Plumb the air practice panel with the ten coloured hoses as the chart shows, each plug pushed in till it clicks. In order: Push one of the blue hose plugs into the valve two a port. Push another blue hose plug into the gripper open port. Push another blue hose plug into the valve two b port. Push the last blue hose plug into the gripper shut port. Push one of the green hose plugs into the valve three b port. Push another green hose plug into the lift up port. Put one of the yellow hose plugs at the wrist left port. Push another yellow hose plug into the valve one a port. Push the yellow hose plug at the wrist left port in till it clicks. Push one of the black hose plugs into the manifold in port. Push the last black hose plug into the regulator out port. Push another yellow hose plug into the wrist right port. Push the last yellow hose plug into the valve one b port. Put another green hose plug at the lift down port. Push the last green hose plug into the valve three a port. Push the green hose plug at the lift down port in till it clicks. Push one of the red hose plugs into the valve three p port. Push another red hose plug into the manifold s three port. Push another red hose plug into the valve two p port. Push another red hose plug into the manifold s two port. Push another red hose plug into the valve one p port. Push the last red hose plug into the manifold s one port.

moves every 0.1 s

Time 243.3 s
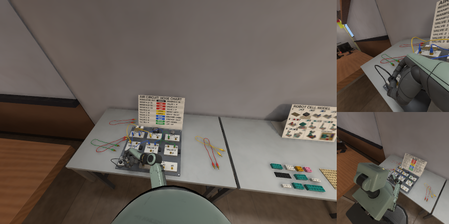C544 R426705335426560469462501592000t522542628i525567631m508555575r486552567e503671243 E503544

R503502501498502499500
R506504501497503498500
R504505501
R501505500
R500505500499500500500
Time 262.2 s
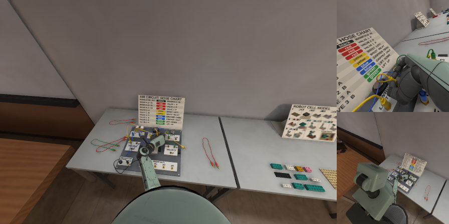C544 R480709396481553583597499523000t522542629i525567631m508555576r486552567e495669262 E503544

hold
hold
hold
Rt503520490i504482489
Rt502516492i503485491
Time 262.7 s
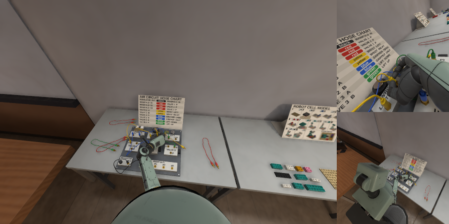C544 R480709396481553583597499523000t522542629i525567631m508555576r486552567e495669262 E503544

R501502497t502514494i503487493
R502502495t501512495i502489494
R502502494t501511495i502490495
R502502495t500510495i499492495
R502504495
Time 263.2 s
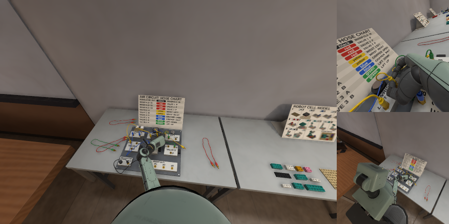C544 R480709395481553583597499523001t523541630i526567632m508555576r486552567e495669260 E503544

R502504495t500510496i500492496
R501505496t500509496i501492496
hold
R500504499t499509496
Ri501492496
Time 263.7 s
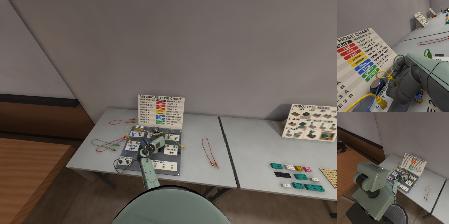C544 R480710394481553583597499523001t524541630i525567632m508555576r486552567e496670259 E503544

hold
Ri501493496
Rt499508496
hold
R501504499t499510495i501491495m500499501r500499501
R501504498t500516492i502485492m500499502r500499502
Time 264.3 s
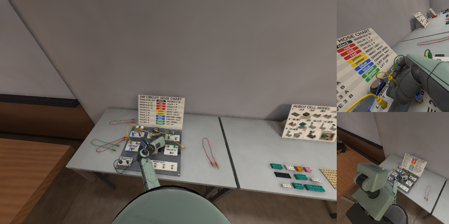C544 R480710394481553583597499523001t524541630i525567632m508555576r486552567e496670259 E503544

R501505497t501522488i504480487
R501506498i502480487m499500500r499500500
R502506499t501523487i497483488m500500499r500500499
R502509499i502480486
R502511498
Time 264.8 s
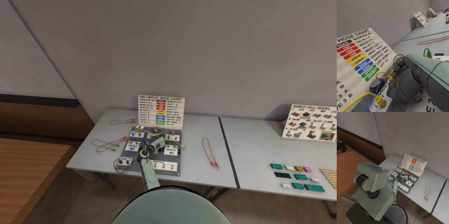C544 R480711393481552583597499523000t523541630i526567632m508554577r486551568e496670259 E503544

R501512498
R501513498
hold
hold
hold
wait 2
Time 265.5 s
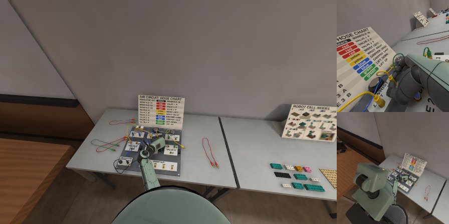C544 R481712394481552583597499523001t523540630i525567632m508554576r487551567e496670260 E503544

R500505498t502521488i504482488
R500501498t501512493i502493493m500499505r500498505
Rt500501498i500505498m500500507r500499506
R501501498500500500500t499496499i499509499m500498510r500496509
R501499499496498499500i499509500m500499509r500498510
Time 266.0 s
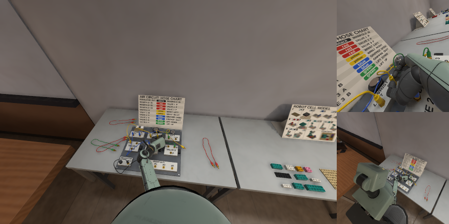C544 R481712393481555582597499523004t523539629i524573630m508552585r487548574e496670259 E503544

R500499501491496498500t499495499i499506500m500500506r499499510
R499498503489495497500t500498500i500501500r499501508
R499497503489495497500r499501505
R498497502489495497500t500501500i500499500r500501503
R498497502489495497500t500501500r500501501
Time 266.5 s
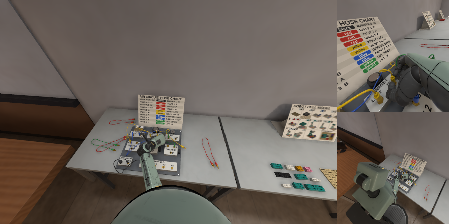C544 R480712393478572566595500532009t522536629i524576630m508553589r486549584e496669261 E503544

R499498501493497498500r500500499
Rr500500497
R500500500r500499496
Rt500501500i500498500
Rt500504500i500495500
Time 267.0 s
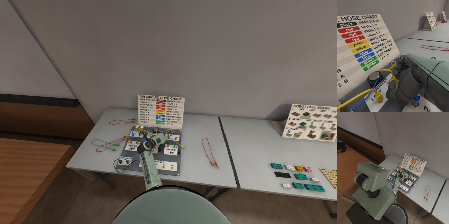C544 R480711393477574563594500534007t522537629i524575630m508553589r486548580e495669263 E503544

hold
Ri501495500
Rt500502500i500500499
Rt500502500i500501500
R500500500t500501498i500496498r500500499
Rt501508495i502489495m500500497r500500497
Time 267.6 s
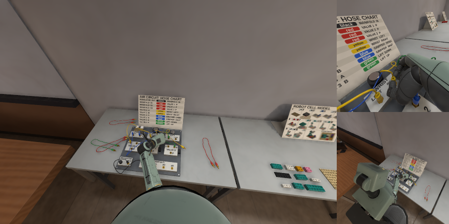C544 R480711393477574563594500534002t522541629i524572630m508553589r486548580e495669263 E503544

Rt502515491i504483491m500499496r500500496
Rt502517491i503483491
Rt502518491i501483490m500500496r500500496
Ri495485491m500500496
Rt503518491i499483490m500500496r500500497
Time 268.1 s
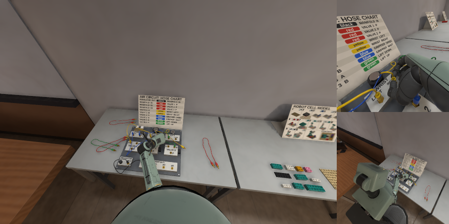C544 R480711393477574563594500534000t520542628i527568630m508552583r486548574e495669263 E503544

Rm500500496r500501497
Rm500500496r500501497
hold
Rm500501497r500501497
hold
hold
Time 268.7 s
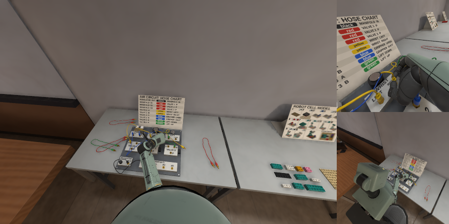C544 R480711393477574563594500534000t520542628i524569631m508553577r486550569e495669263 E503544

R501500498m500501499r500502499
hold
R501502499
R501504499
R501506498
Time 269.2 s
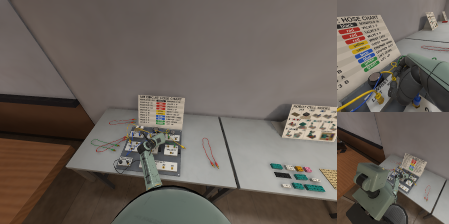C544 R480711393477574563594500534000t520542628i524568631m508554576r486552568e495669263 E503544

R501509498
R501511499
R500511498
R500511498
hold
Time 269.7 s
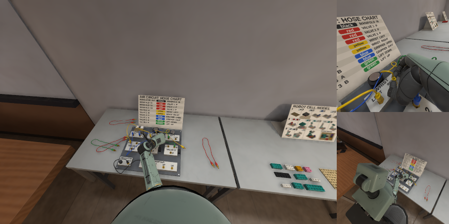C544 R480711394477573564594499534001t521542627i524569631m508554576r486552568e495669264 E503544

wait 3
R500508498t502510496i502490495
R500505498t499500500i500499500
R500503498t500499500i500501500
R500501498
R500500498t500499500i500501500
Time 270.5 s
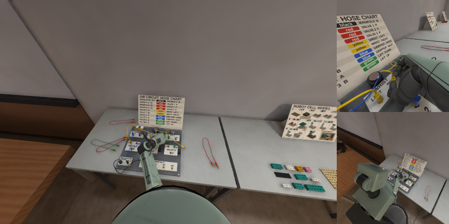C544 R480711393477574563594500534003t521540628i524570631m508554576r486552568e495669263 E503544

R501497497t500499500i500501500
R503490493t500495500i499505499m500500501r500500501
R505482489500499500500t501494501i499508499m500499506r500498505
R510475486497498498500t501496501m500498509r500497508
R515472486494496496500i500503500m500498509r500497508
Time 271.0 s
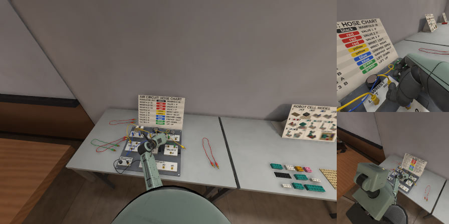C544 R483704388478576561594499535011t521535628i523578630m508553582r486550572e497670259 E503544

R518474490491493493500m500500507r500499506
R522479493488490491500i500499500r500500504
R525484495487487491500m500501503
R526487495487486491500
R527491494488485490500
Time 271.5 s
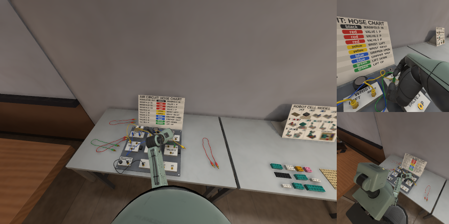C544 R494695383480589542585495552011t522535629i523578630m508553589r486549579e500670259 E503544

R528494494488483490500
R529496494489482491500
R529497494490481491500
R529498493491480490500
R529497492493479490500
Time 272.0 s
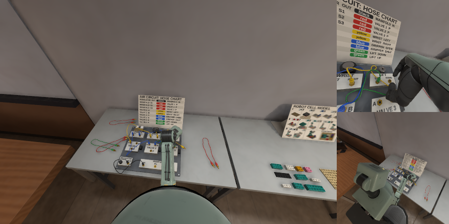C544 R510692378487598516562496579011t522535629i523578630m508553589r486549579e503669263 E503544

R529498492494479490500
R528501492495479491500
R526505493497481491500
R524510493498483492500
R520516493499486493500
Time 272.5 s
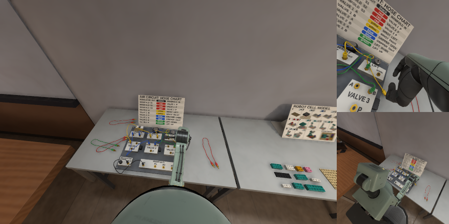C544 R527694373502600504523496597011t522535629i523578630m508553589r486549579e507669262 E503544

R516521494500490495500
R510523496500494497500
R505521498
R502516500
R501511500
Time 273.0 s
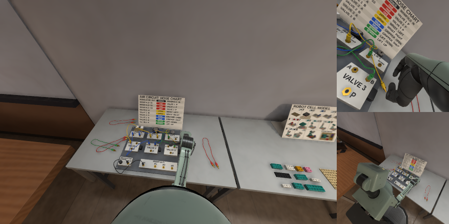C544 R532704371506600504512495599011t522535629i523578630m508553589r486549579e507670258 E503544

hold
R500501500
hold
hold
hold
R501509501499500499500
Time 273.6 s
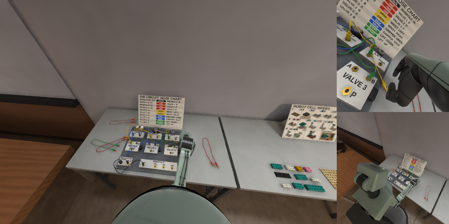C544 R532707372507600504513495599011t522535629i523578630m508553589r486549579e507670258 E503544

R502519502499500498500
R501524503
R501525503500500499500
R501523502
R501520501
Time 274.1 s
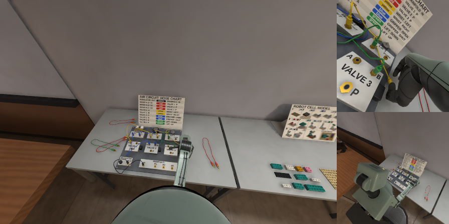C544 R533720373509600503513496599011t522535629i523578630m508553589r486549579e507670258 E503544

R500516500
R500510499
R500505499
hold
R500500500
Rt500501500i500498500
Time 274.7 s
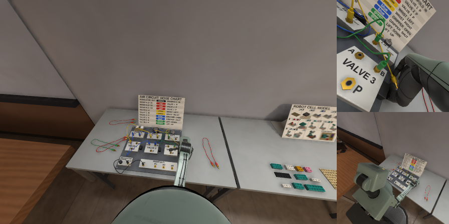C544 R533724373509600503513496599011t522535629i523578630m508553589r486549579e507670257 E503544

Rt501505500i501495500
hold
Rt500504500i500495500
Ri500495500
hold
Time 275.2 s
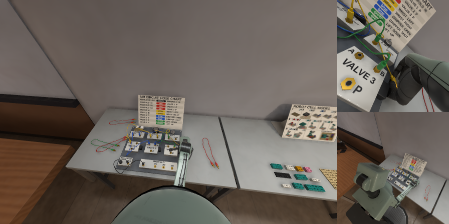C544 R533723373509600503513496599004t522539629i524571631m508553589r486549579e507670257 E503544

Rt500500498i500497498
Rt502508495i502492495m500500497r500500497
Rt502516491i503486491m500499496
Rt503517492i503486492r500500496
Rt503518492i503485493m500500496r500500497
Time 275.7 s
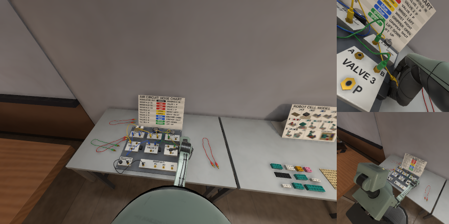C544 R533723373509600503513496599000t522541627i526568628m508552586r486549576e507670257 E503544

Rm500500496r500500497
Ri503484492m500500496r500501497
Rt503518491m500500496r500501497
Rm500500496r500501497
hold
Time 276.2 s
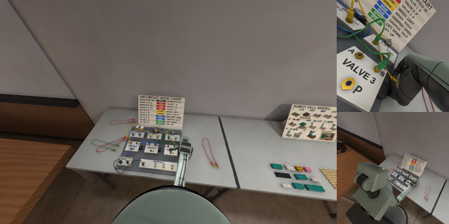C544 R533723373509600503513496599000t521541628i525568630m508552579r486550571e507670257 E503544

Rt504518491m500501497r500501497
R500498500
R500495500
R500491500m500501499r500501498
R500486500
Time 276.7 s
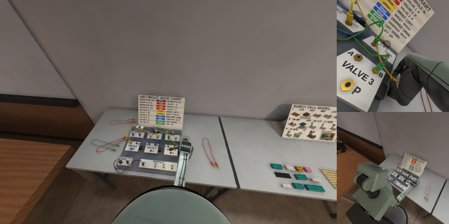C544 R533721373509600503513496599000t521542628i525568630m508553577r486551568e507670257 E503544

R500484500
R500485500
R500491500
hold
hold
hold
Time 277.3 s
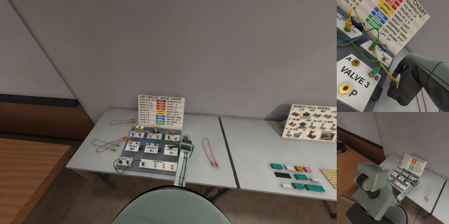C544 R533715373509600503513496599000t521542628i525568630m508554576r486552567e507670258 E503544

R499490501
R498479504
R497470509
R494464513
R492456518
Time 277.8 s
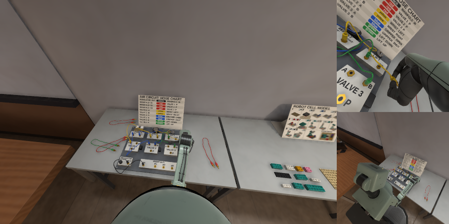C544 R532705376509600503513496599000t521542628i525568630m508554576r486552567e508669263 E503544

R491450522
R490448523500500502500t505518491
R489447523501501504500
R489448523502503506500
R486450522503505508500
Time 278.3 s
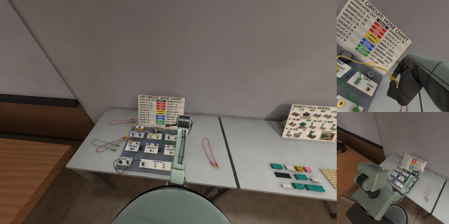C544 R526675389504600505515494599000t522542628i525568630m508554576r486552567e510663282 E503544

R476457519504506511500
R463467514505506513500
R452483506506507514500
R447497499507508515500
R444504496507508517500
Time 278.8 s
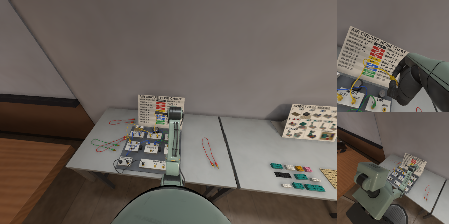C544 R503660395481597516530490595000t522542628i525568630m508554576r486552567e506661287 E503544

R444505496507508518500
R445505496507509517500
R445506496507509517500
R444509494508508518500
R446514492508508517500
